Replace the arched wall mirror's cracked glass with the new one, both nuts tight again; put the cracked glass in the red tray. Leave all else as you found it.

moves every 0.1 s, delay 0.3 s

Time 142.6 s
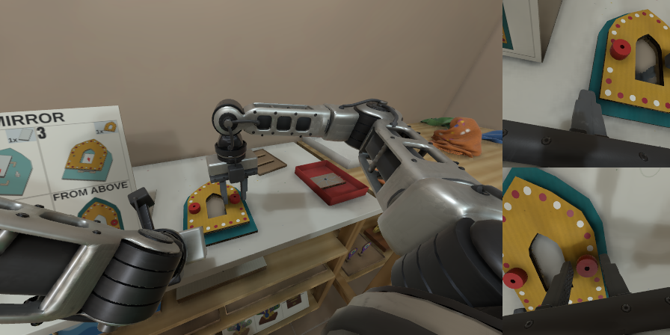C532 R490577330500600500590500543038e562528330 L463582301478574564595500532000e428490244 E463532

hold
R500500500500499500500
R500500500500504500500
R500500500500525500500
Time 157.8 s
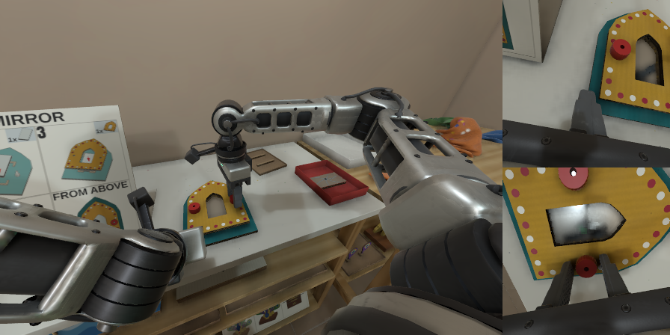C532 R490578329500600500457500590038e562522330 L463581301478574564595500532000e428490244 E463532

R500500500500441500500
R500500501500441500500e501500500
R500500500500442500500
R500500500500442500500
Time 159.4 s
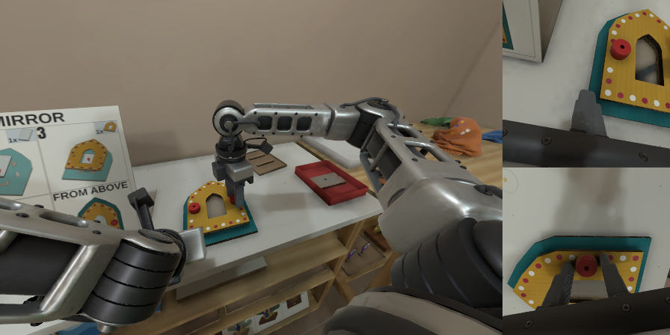C532 R490578329500600501563501422038e562527330 L463582301478574564595500532000e428490244 E463532

R500500500500441499500e499499500
R500500501500441500500
R500500500500442500500
R500501500500442499500
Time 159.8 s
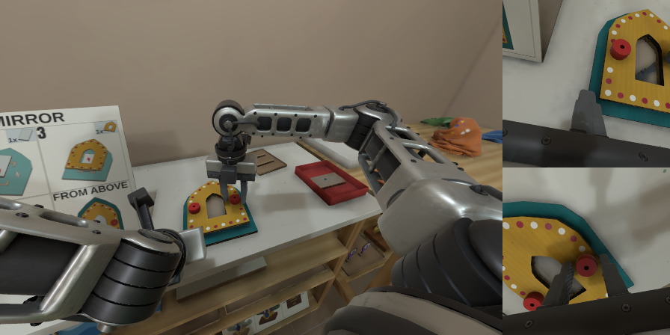C532 R490578329500600501600500500038e562528330 L463582301478574564595500532000e428490244 E463532

R500501500500444499500
R500500500500458500500e500499500
R500500500500475500462
R500500501500489500500
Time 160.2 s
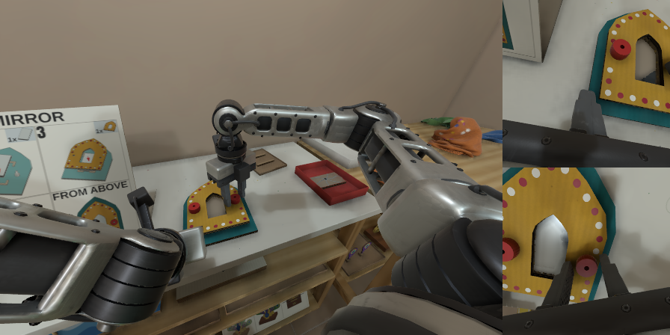C532 R490578329500600501564499577038e562529331 L463581301478574564595500532000e428490244 E463532

hold
hold
R499501500500504500500
R499501500500524500500
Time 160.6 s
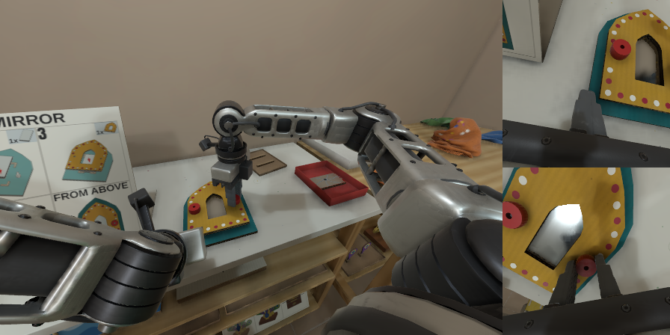C532 R490578329500600501535499594026e562529331 L463582301478574564595500532000e428491244 E463532

R499501500499546500500
R500501500500556500500
R500501500500558501500e501495499
R499501500500558501500
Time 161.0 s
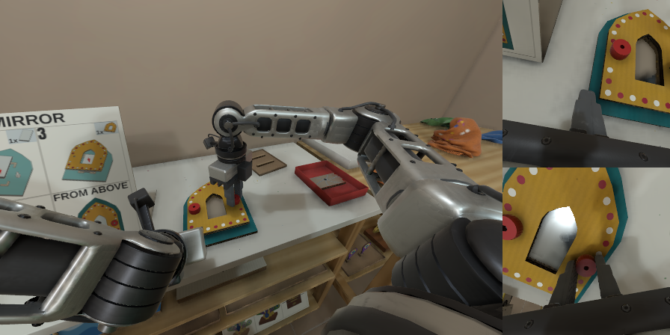C532 R490578329500600501557499582026e562529331 L463582301478574564595500532000e428491244 E463532

R499501500500558501500
R499501500500558501500
R499501500500557501500
R499501500500557501500
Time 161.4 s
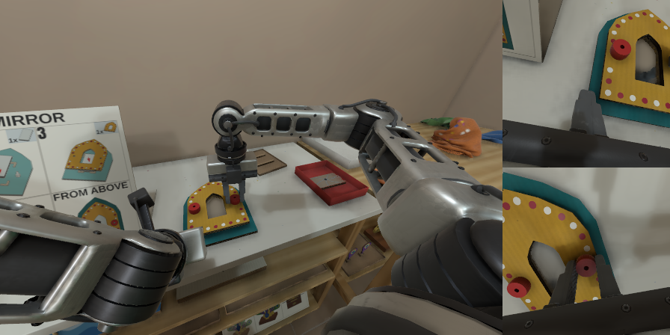C532 R490578329501600500600499509026e562528330 L463582301478574564595500532000e428490244 E463532

R499501500500558501500e502495499
R499501500501558501500
R499501500501558501500
R499501500501558501500
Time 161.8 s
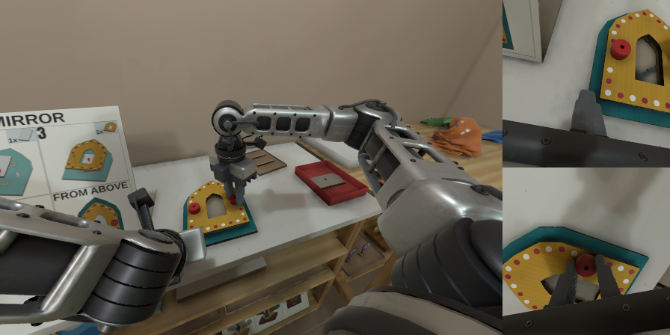C532 R490578329501600500571499429026e561528330 L463582301478574564595500532000e428490244 E463532

R499501500501558501500
R499501500501558501500
R499501500501558501500e501495499
R499501500501558500500
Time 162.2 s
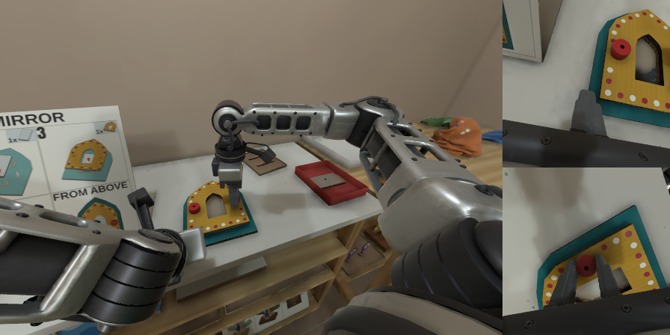C532 R490578329501600500491500400026e562526330 L463582301478574564595500532000e428490244 E463532

R499501501500559500500
R499501501500559500500
R499501500500559500500
R499501500501559500500e500497500
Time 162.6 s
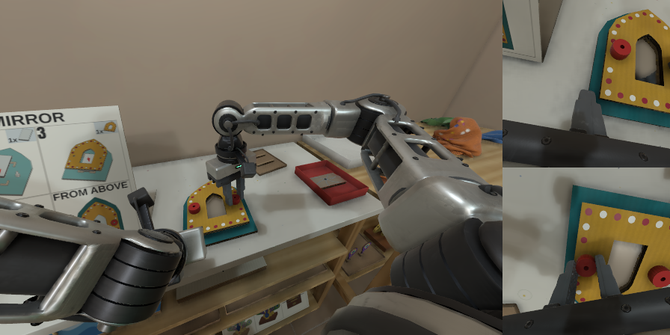C532 R490578329500600500418500443026e562525330 L463582301478574564595500532000e428490244 E463532

R499501500501559501500
R499501500500560501500e501495499
R499501501500557501500
R500501501500542500500
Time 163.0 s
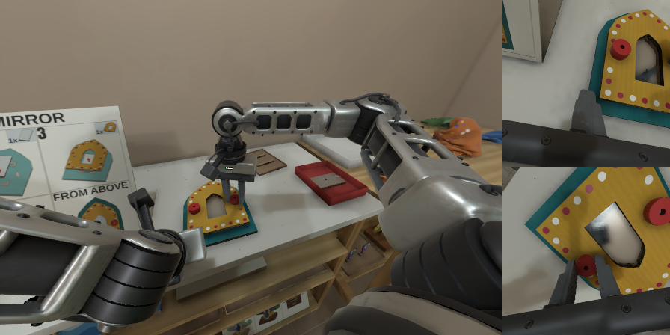C532 R490578329501600501403500526026e562525330 L463582301478574564595500532000e428490244 E463532

R500501501500525500500
R500501501500513500500
hold
hold
